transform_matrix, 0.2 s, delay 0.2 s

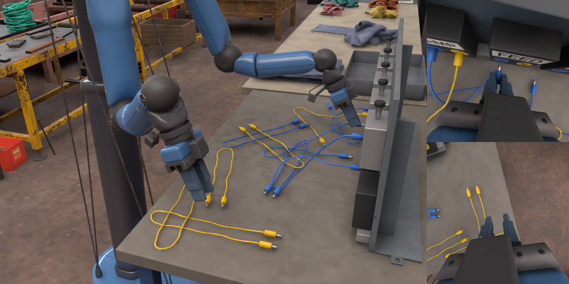R 409 -441 172, 37 -3 -93, -8 -100 0, 24. L 656 222 76, 50 0 -87, 0 -100 0, 13. Base. Camera 732 -1136 681, -35 82 -46, 93 37 -4
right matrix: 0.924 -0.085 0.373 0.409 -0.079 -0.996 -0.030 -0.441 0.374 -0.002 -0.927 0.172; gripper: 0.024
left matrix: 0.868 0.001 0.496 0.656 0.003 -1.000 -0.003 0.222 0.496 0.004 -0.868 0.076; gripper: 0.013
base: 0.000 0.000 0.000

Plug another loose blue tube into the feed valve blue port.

right matrix: 0.924 -0.084 0.373 0.409 -0.079 -0.996 -0.030 -0.441 0.374 -0.001 -0.927 0.172
left matrix: 0.868 0.001 0.497 0.659 0.003 -1.000 -0.003 0.221 0.497 0.004 -0.868 0.076; gripper: 0.000
